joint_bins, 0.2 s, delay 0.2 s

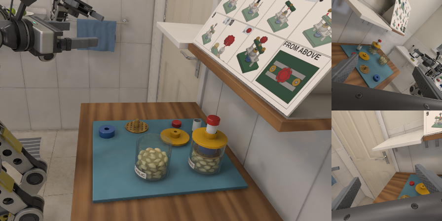R joints 13 41 53 141 -87 83 9, 344 -301 360, 86 51 -7, 50 -86 -11, 110. L joints 36 37 4 130 -87 70 19, 400 126 350, 44 -89 -11, -79 -44 43, 110. Torso joints 385. Base. Camera 324 -1006 516, 32 83 -45, 95 -31 10

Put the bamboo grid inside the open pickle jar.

128 128 129 128 129 128 128 255 128 128 128 129 128 128 129 255 128 127 128 128
